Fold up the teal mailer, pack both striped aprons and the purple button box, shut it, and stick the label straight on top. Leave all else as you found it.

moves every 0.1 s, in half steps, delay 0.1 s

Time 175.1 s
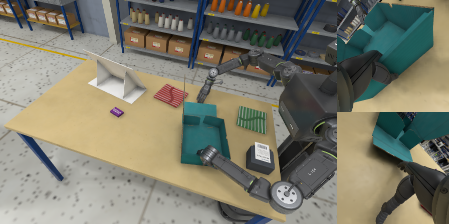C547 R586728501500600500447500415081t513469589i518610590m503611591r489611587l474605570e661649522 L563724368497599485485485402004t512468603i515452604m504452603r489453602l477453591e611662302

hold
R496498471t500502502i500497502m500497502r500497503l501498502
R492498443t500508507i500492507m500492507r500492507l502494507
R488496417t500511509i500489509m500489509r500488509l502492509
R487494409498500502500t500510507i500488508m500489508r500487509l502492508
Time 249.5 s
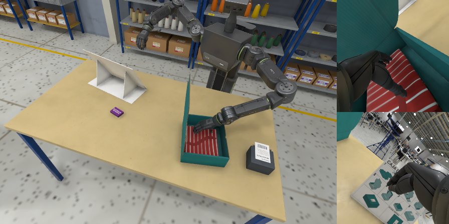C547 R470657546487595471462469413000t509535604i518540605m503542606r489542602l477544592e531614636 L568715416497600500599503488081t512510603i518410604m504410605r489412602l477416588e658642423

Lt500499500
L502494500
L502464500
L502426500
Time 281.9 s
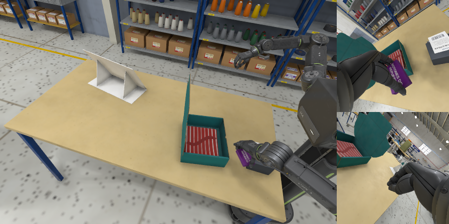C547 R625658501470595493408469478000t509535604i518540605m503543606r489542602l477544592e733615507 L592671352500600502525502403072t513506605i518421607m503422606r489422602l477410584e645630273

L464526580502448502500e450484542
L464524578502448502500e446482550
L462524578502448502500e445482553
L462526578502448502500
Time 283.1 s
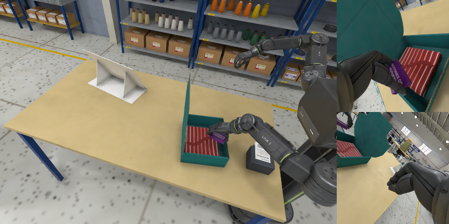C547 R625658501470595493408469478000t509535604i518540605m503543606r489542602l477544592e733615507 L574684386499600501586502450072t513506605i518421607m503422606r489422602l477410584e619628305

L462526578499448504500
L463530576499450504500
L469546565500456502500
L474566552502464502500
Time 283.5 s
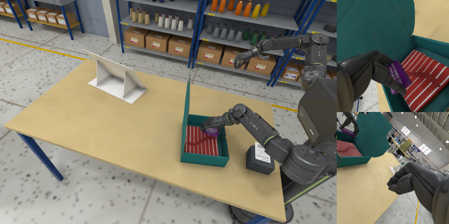C547 R625658502470595493408469478000t509535604i518540605m503543606r489542602l477544592e733615507 L568688398498600500597502475072t513506605i518421607m503422606r489422602l477410584e614631323

L484594533502476502500e491556570
L492614517e495566550
L499614506e499562534
L500600500
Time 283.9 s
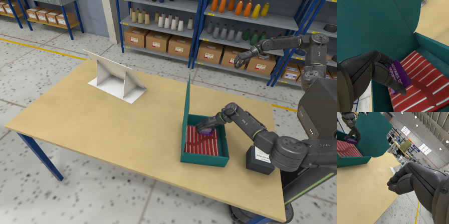C547 R625658502470595493408469478000t509535604i518540605m503543606r489542602l477544592e733615507 L565702404498600500599502488072t513506605i518421607m503422606r489422602l477410584e613639331

L500580498
L502562498
L502540498
hold
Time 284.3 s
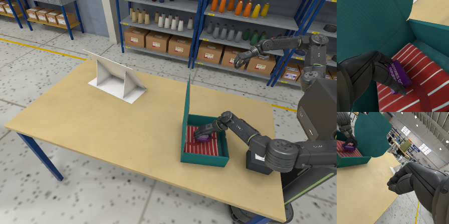C547 R625658502470595493408469478000t509535604i518540605m503543606r489542602l477544592e733616507 L565715404497600500599503488072t512506604i518421607m503422606r489422602l477410584e613646333

L503510497
hold
hold
L500500498
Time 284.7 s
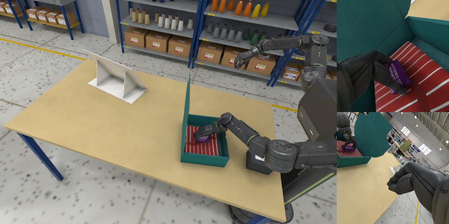C547 R625658502470595493408469478000t509535604i518540605m503543606r489542602l477544592e733616507 L565715404497600501599503488072t512506605i518421607m503422606r489422602l477410584e613646333

hold
hold
hold
L500498498
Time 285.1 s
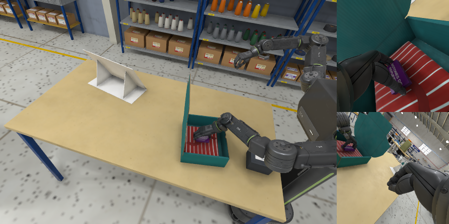C547 R625658502470595493408469478000t509535604i518540605m503543606r489542602l477544592e733616507 L565715404497600500599503488072t512506605i518421607m503422606r489422602l477410584e613646333

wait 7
Lt499486503i499505501m501506500
Lt500495501i500502500m500502500r500501500
Lt500501500i500499500m500499500r500499500
Ll500499499
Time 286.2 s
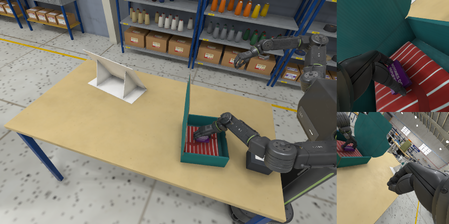C547 R625658502470595493408469478000t509535604i518540605m503543606r489542602l477544592e733616507 L564715404497600501599503488075t513508604i517420607m503421606r489421602l477410584e613646333

Lt500501500i500498500m500498500r500498500l500497498
Li500498499m500497500r500497500
Lt500504498i500492497m500494500r500493500l500495496
Lt500507497i500488496m500489499r500491499l500496497
Lt500505498i500485494r500491499l500498499
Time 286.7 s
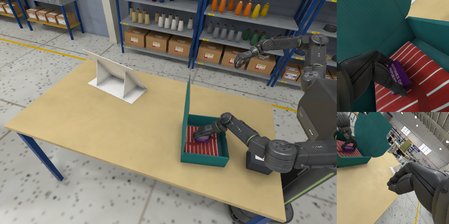C547 R625658502470595493408469478000t509535604i518540605m503543606r489542602l477544592e733616507 L564715404497600500599503488081t513510603i517418606m503416606r489416603l476406581e613646333

Lt500501500i500493497r500494499l500501502
Li500498499m500498499l500503503
Ll500504503
L502494498l500504503
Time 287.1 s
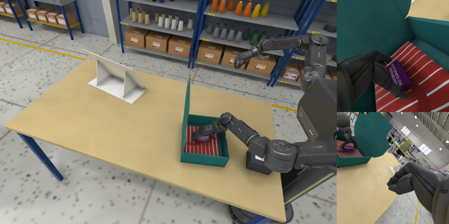C547 R625658502470595493408469478000t509535604i518540605m503543606r489542602l477544592e733616507 L565715404497600500599503488081t513513602i517412604m503409605r489408601l476406582e613646333

L503468497l500503502
L503432497
L503396497
Re498500502 L505376497e499430485
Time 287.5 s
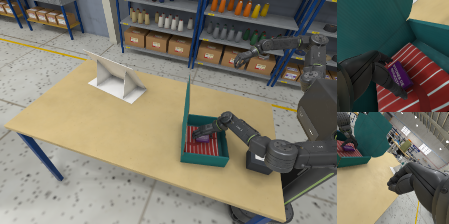C547 R625658502470595493408469478000t509535604i518540605m503543606r489542602l477544592e733616507 L565710404497600501599503488081t513513602i517412605m503409604r489408601l476410584e613642331

L505396497
hold
L502470498
hold
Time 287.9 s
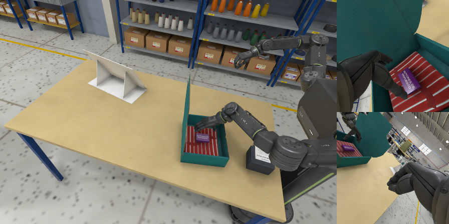C547 R625658502470595493408469478000t509535604i518540605m503543606r489542602l477544592e733616507 L565695404497600501599503488081t513513602i517412605m503409604r489408601l476410584e613635330

hold
hold
R464490486500504502500 L499484469514492503500t500496501i501502501m500502501r500503501l500502501
R424482475499506504500t499496501i500505502m500504501r499506501l499505501 L495470441527486506500t500491502i501508501m500508501r500508501l500505503
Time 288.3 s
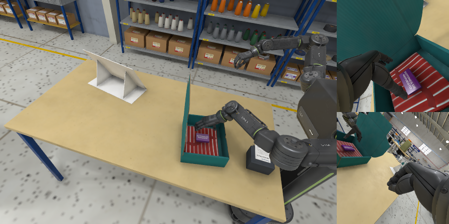C547 R624658501469595493408469478000t509535604i518540605m503543606r489542602l477544592e733615507 L565694404497600501599503489081t513512603i517413605m503409604r489409602l477411585e613634329

R389476463499508504500t499482502i501515502m500517501r499516502l498515502 L492458416539482509500t500488502i500512501m500512501r500512501l500508505
R376472458501508504500t499474501i501528500m499525500r499524501l499522501 L489456410543480508500i500510500m500512500r500512500
R386474460499510506500t501476500i500525499m500524499r500523499l501520500 L492460416539482507500t500490500i500508499m500512500r500511500l500505502
R403478468m500514499r501515498l501513499 L495464429534484505500t500496500i500502499m500505500r500504500l500506502
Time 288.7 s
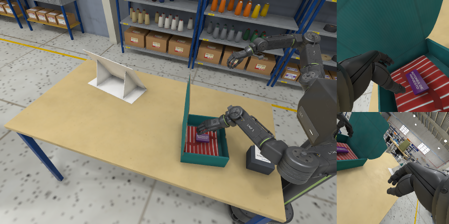C547 R609655496469595494407468481033t508516605i518560606m503562606r488561604l475562594e716617513 L563689393492598519600508498064t513500605i518425606m503422605r489422602l476418589e616635311

R419480476498508508500t502494499i499507499l502508498 L497470440529488506500t500496500i500502500m500505500r500504500l500507502
R420480480498510508500l502503499e368718514 L497470440529488506500t500499500i500501500m500501500e532504429
R409478478498514508500t502500500l501501499e337720486 L495466431535484508500t500492500i500505500m500502500e540506421
R395472465499514506500l501500500e318670462 L491462418539482509500t500497500i500501500e550508413
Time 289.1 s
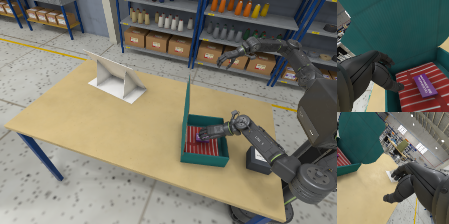C547 R596652493466594494407465484052t510507604i517571605m503571606r489572602l478571593e699644517 L562684384487593534599512507055t513496605i518428605m503427605r489427602l476426591e622636299

R390464441501512506500l499503499e323600449 L491460412543480508500t500494500i500503500m500503500e555514410
R398454422503510507500t501500500e345540449 L492460408545480510500t500501500i500498500m500501500e562518413
R415448412503512507500l500500499e373502455 L494464408545480510500
R435442404502512509500t501500500l499503499e399472465 L495466413543480510500m500499500
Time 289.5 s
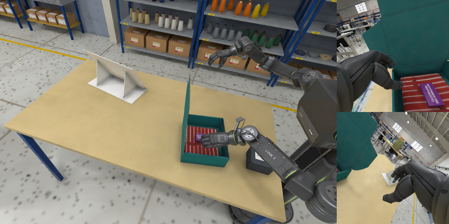C547 R579647485463593496408463491052t511507605i517572605m503572606r489572602l478571593e674656509 L560678372478582552597513520049t513491605i518430605m503429605r489427602l476426591e631639286

R452438393502512509500t501500500e414450471 L494470415543482510500
R467432382502512511500e424432473 L493472419541482509500
R479430374502512511500e427422469 L493476419541482509500
R486426370502514511500l500499500e428416464 L493476419541482509500
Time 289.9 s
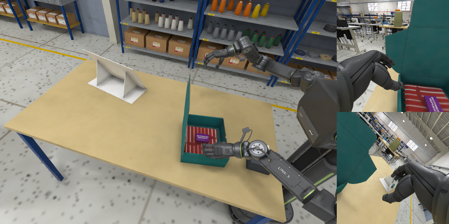C547 R571638469460591499409460497052t512507605i517572605m503572606r489572602l477571593e661647505 L559672360468567566594512533051t513492605i518429605m503428605r489427602l476426591e641642276

R490426369500514510500l500503499e430408456 L493478419541482509500
R493426367500514510500e432400448 L495478421541482509500
R493428367500512510500e436390439 L495478423541482509500
R490430371500512510500e444378430 L494478425539482507500
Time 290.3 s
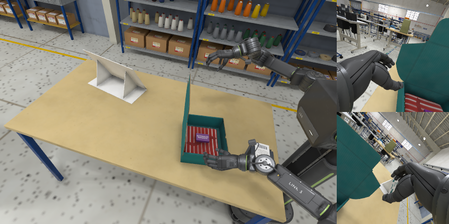C547 R569626446455589503411455504052t512507605i517572605m503572606r489572602l478570593e651633498 L557668346457548577589507545051t513492605i518429605m503428605r489427602l476426591e650644270

R483430375500512510500e452374422 L495480429537484508500
R466436384500510510500l500499500e458376411 L495482438531486507500
R443444397500508508500l499503499e462388402 L498486454523488505500
R419454412500504508500e468402397 L496490471516492503500
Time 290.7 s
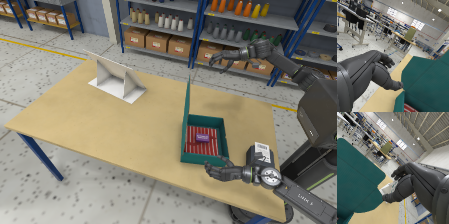C547 R565617429451587505413451509052t512507605i517572605m503572606r489572602l478569593e644614485 L556665337450533580585502552051t513492605i518429605m503428605r489427602l476426591e656645267

R399462428500502508500e465426392 L493494486
R389478447502500509500e461460397 L476498499504500501500
R390500468502500511500e460494413 L443502510500506500500
R399524486500500510500e457528433 L411506515497510497500
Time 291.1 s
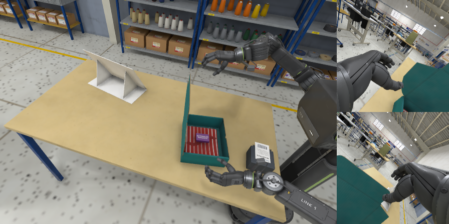C547 R548612417448585507415448510052t512507605i517572605m503572606r489572602l478570593e638605469 L552665334449529581584500554051t513492605i518429605m503428605r489427602l476426591e655646268

R406544500500500510500e460546450 L385508520495514497500
R425562508 L391506519495512497500
R453574508500498508500 L423500514496508499500
R480584508500498508500 L460496505498504502500
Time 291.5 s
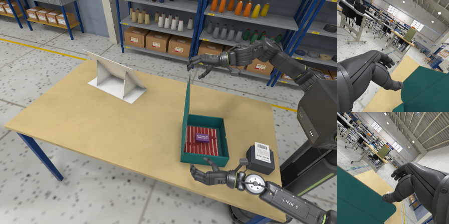C547 R535618417445583507417445510052t512507605i517572605m503572606r489572602l478570593e633611463 L538667337455531584588499548051t513492605i518429605m503428605r489427602l476426591e642644275

R499588504500500508500 L487494501
R508578502501500506500
R506554501
R504530501
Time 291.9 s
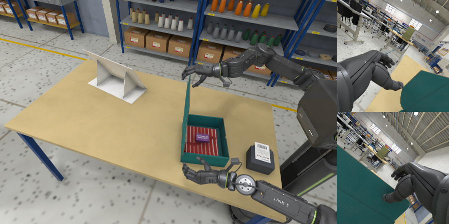C547 R534631417442581507419442510052t512507605i517572605m503572606r489572602l478570593e632618466 L534666337455531584588500547051t513492605i518429605m503428605r489427602l476426591e640644277

hold
L503498503
hold
hold
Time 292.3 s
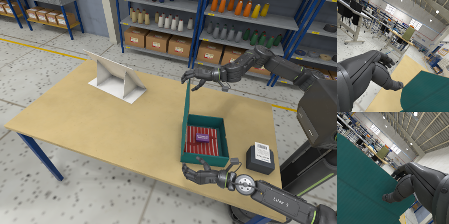C547 R534633417442581507420441509052t512507605i517572605m503572606r489572602l478570593e632619466 L534666337455531584588500547051t513492605i518429605m503428605r489427602l476426591e640644277

hold
hold
R501498504 L503498505
R503498505
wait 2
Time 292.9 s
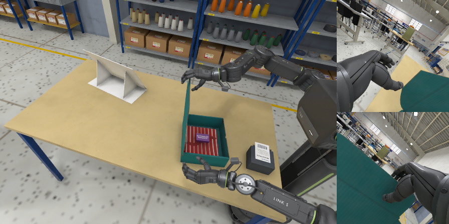C547 R534633417442581507420441509052t512507605i517572605m503572606r489572602l478570593e632619466 L534666337455531584588500547051t513492605i518429605m503428605r489427602l476426591e640644277

hold
R503506503500500516500t500502500i500497501m500497500r500498500
R503514503503500531500t500507500i500492501m500492500r500492500l499498499e501520515
R505522503505500542500t500511500i500488500m500488500r500488500l499493499
R506522501506500548500t500511500i500490500m500492500r500489500
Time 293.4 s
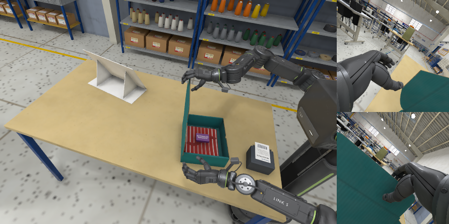C547 R534634417435576508425434509043t512511605i517566606m503566606r489567602l477569593e632621468 L534666337455531584588500547051t513492605i518429605m503428605r489427602l476426591e640644277

R508522502506500548500t500504500m500494500r500495500l500493499
R508518500505498550500t500504500r500498500l500497500
R508518500507498551500t500503499i500497499m500498499r500495500l500501500
R508518500507500551500t501511497i500493498m500497498r500494500l500499500
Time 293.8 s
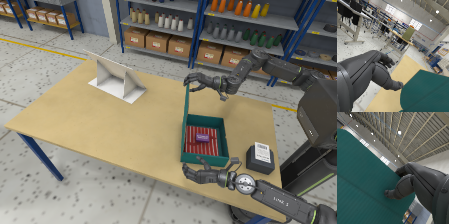C547 R534636418416553511447416506027t512519605i517559606m503558605r489558602l477564592e632628471 L534666337455531584588500547051t513492605i518429605m503428605r489427602l476426591e640644277

R508518500505500550500t502514496i500490497m500497498l500499500e493552494
R508518500505500552500t501512497i500491498e492546488
R508518500505500552500t501513497m500498500l501497500e491546486
R506518499505498550500r500497499e492558482 Le500502502
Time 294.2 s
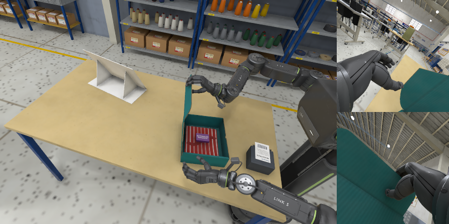C547 R535637417405529512471404503022t512521603i518557604m503555604r489555602l477566592e631635470 L534666337455531584588500547051t513492605i518429605m503428605r489427602l476426591e640644277

R496522499504498538500t501510498e494562480
R485528501t501508498i500494499l500496500
R482534500501500506500t501505499i500495499m500501500r500499500l500498500
R486538499500500492500t501501500i500497500m500502501
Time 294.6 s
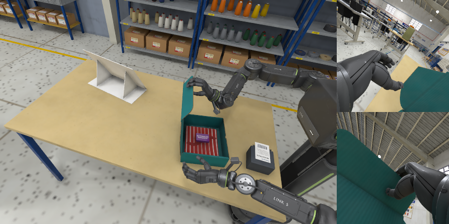C547 R534640417402514512486401502015t513527602i518556604m503555604r489553602l477564592e630642468 L534666337455531584588500547051t513492605i518429605m503428605r489427602l476426591e640644277

R502536498497500477500t500497501i500498500
R521534497496500464500t500493502i500502501m500503501r500506500l501495500
R536532496493502457500i500502501r501507500
R533526497496500464500i500502501r501505500l501494500
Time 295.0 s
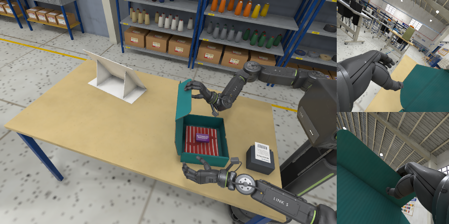C547 R535645417404526511474403503022t513523604i518557605m503557605r489558602l476564591e631643470 L534666337455531584588500547051t513492605i518429605m503428605r489427602l476426591e640644277

Rr501502500l501494500
Rr500499500
hold
Ri500498499m501498500
